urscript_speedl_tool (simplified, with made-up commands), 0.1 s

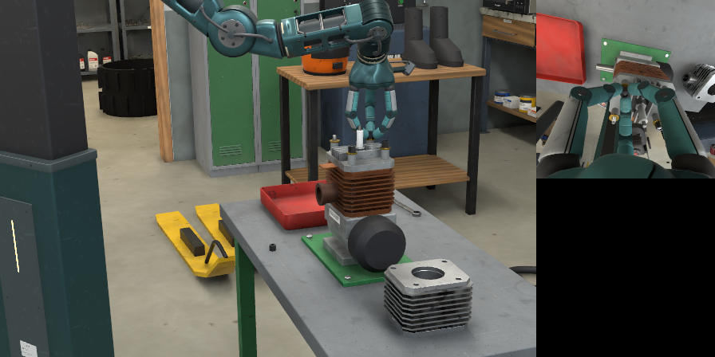R 199 406 1611, 0 100 0, -7 0 -100, 11, tips 0 -14 151, 11 6 152, -13 7 151. Base. Camera 664, -1 30 95, 100 3 0

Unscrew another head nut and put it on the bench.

speedl(in_tool([-0.005, 0.006, 0.004, -0.03, -0.02, 2.00]), a=5)
rq_move(235)
set_thumb([0.000, 0.000, 0.000])
set_index([0.000, 0.000, 0.000])
set_middle([0.000, 0.000, 0.000])
set_base([0.000, 0.000, 0.00])
